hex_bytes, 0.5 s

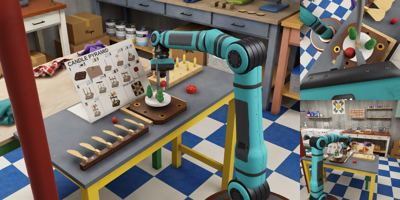R 42 781 1571, 2 78 -62, -100 -1 -4, 30. Base. Camera 904, -1 48 88, 100 3 0

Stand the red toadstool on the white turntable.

7798058C68067CB829FFA800800800
